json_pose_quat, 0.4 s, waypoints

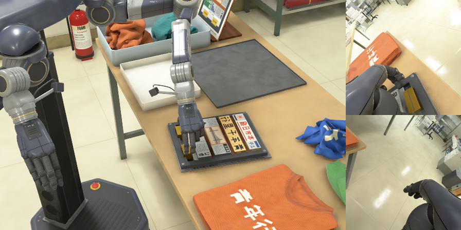R 302 -440 266, 0 0 -100, 82 -57 0, 96, tips 15 -12 123, 21 106 124, 4 106 125, -13 107 122, -28 104 102. L 488 0 58, 0 0 -100, -58 81 0, 58, tips 15 -10 125, 24 -83 126, 6 -83 125, -10 -40 66, -21 -39 60. Base. Camera 962 -1084 1063, -35 72 -60, 91 41 -4
{"right": {"position": [0.302, -0.440, 0.266], "rotation": [0.002, -0.887, -0.463, -0.001], "gripper": 0.096, "thumb": [0.015, -0.012, 0.123], "index": [0.021, 0.106, 0.124], "middle": [0.004, 0.106, 0.125], "ring": [-0.013, 0.107, 0.122], "little": [-0.028, 0.104, 0.102]}, "left": {"position": [0.488, 0.000, 0.058], "rotation": [0.001, -0.304, 0.953, -0.001], "gripper": 0.058, "thumb": [0.015, -0.010, 0.125], "index": [0.024, -0.083, 0.126], "middle": [0.006, -0.083, 0.125], "ring": [-0.010, -0.040, 0.066], "little": [-0.021, -0.039, 0.060]}, "base": [0.000, 0.000, 0.000]}

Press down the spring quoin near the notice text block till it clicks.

{"left": {"position": [0.488, 0.000, 0.066], "thumb": [0.017, -0.011, 0.125], "index": [0.024, -0.085, 0.126]}}
